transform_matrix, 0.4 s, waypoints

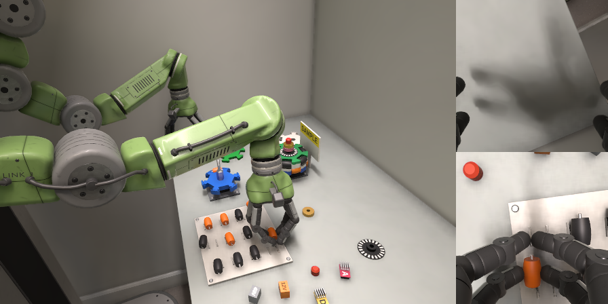R 482 -206 28, -4 -24 -97, -98 20 0, 0, tips 18 -8 145, 18 7 144, -18 15 146, -18 -15 146. L 412 297 47, 0 -1 -100, -81 58 0, 123, tips 18 70 147, 18 -69 147, -18 -69 147, -18 69 147. Base. Camera 285 -613 513, 24 83 -51, 94 -33 -10
right matrix: -0.196 -0.980 -0.045 0.482 -0.951 0.201 -0.236 -0.206 0.240 -0.004 -0.971 0.028; gripper: 0.000; thumb: 0.018 -0.008 0.145; index: 0.018 0.007 0.144; middle: -0.018 0.015 0.146; ring: -0.018 -0.015 0.146
left matrix: -0.580 -0.815 -0.001 0.412 -0.815 0.580 -0.005 0.297 0.005 -0.002 -1.000 0.047; gripper: 0.123; thumb: 0.018 0.070 0.147; index: 0.018 -0.069 0.147; middle: -0.018 -0.069 0.147; ring: -0.018 0.069 0.147
base: 0.000 0.000 0.000

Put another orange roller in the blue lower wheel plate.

right matrix: -0.166 -0.985 -0.056 0.483 -0.956 0.175 -0.234 -0.198 0.240 0.014 -0.971 0.042; middle: -0.018 0.009 0.144; ring: -0.018 -0.009 0.144
left gripper: 0.122; thumb: 0.018 0.069 0.147; ring: -0.018 0.070 0.147
